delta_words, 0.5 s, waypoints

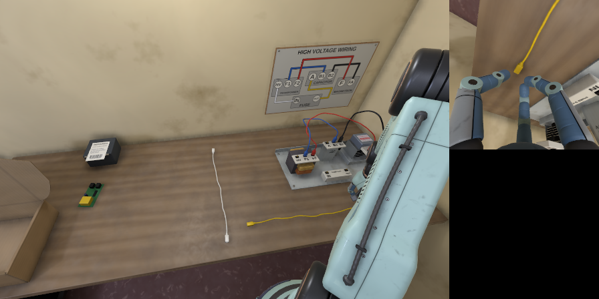R 513 684 424, 21 98 5, -16 -2 99, 19, tips 0 -35 146, 8 4 147, -7 5 147. Base. Head -33 45. Camera 742, 0 71 70, 100 0 0

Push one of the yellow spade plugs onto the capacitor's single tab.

R down 14 away 1 tipnear 1 tipleft 1 close 1i500500500m501500500 E500500
